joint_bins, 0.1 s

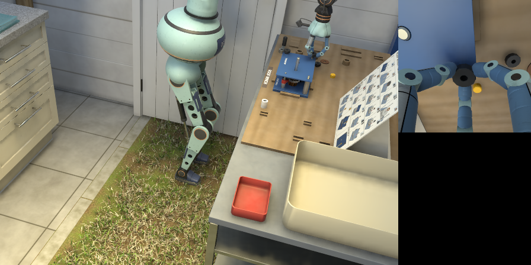R joints 15 36 91 2 48 -69, 523 -145 957, -1 0 -100, 60 80 -1, 21, tips 0 -19 146, 16 10 146, -15 9 146. Torso joints 310. Base. Camera 460 -1946 1755, -18 79 -59, 96 27 8

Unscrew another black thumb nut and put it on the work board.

128 128 128 128 128 88 11 128 128 128 128 128 128 128 128 128 128 128 128 128
